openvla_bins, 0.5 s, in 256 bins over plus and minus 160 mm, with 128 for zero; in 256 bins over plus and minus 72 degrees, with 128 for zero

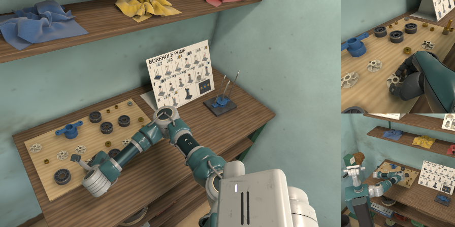R -332 203 947, -65 27 71, 45 -61 65, 15, tips 15 26 125, 16 67 126, 6 44 70, -10 40 62, -21 39 56. Base. Camera 886, 12 -68 -72

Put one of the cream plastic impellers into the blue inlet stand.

134 116 119 128 128 128 0 128 128 128 128 128 128 128 128 124 128 129 125 127 129 125 128 128 128
